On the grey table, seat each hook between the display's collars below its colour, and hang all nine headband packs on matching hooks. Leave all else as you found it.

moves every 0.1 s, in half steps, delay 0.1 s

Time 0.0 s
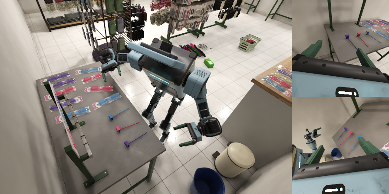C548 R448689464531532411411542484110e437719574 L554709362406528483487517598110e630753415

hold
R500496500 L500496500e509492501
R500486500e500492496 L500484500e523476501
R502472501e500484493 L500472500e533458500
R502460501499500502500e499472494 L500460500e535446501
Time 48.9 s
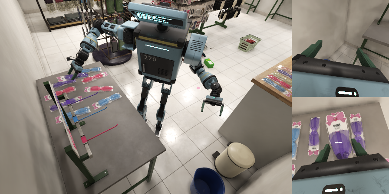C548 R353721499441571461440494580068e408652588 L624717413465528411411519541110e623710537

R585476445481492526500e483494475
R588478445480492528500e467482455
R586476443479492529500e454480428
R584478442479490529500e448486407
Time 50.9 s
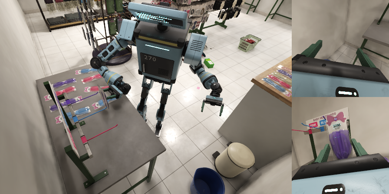C548 R436700432436459434431493572068e414696512 L624717413465528411411520541110e623709537

R539484442484526506500e596554450
R517488454490518505500e567532469
R498496470496508502500e534518491
R490498486e511506502
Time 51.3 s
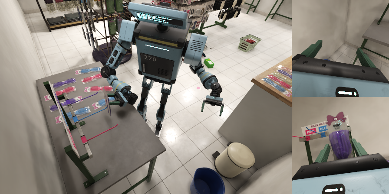C548 R443697420427450453446499584068e433708502 L624718413465528411411519541110e623710537

hold
hold
hold
R493486486e503502499
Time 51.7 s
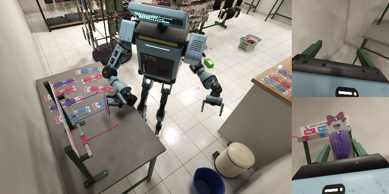C548 R442697419427450454447499585068e435709502 L624717413465528411411519541110e623709537

R481474474499500497500e504502498
R476474475e499498494
R477478480
R481486485
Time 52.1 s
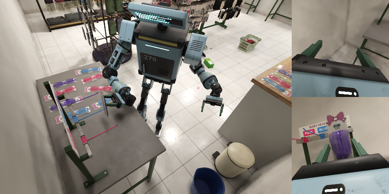C548 R439693415426450454447500585068e435709502 L624717413465528411411519541110e623710537

R485496490
R488506492
R490506494
R492506495
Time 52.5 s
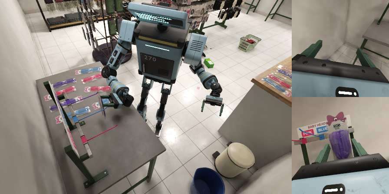C548 R435691412427450454446500584068e434708501 L624717413465528411411519541110e623710537

R492506495
R488506492
R483504489
R471502479
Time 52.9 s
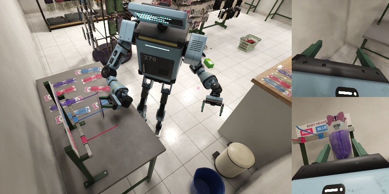C548 R433693411427450454446500584068e433707501 L624717413465528411411519541110e623710537

R459500471
R453502470
R458502473
R466502478
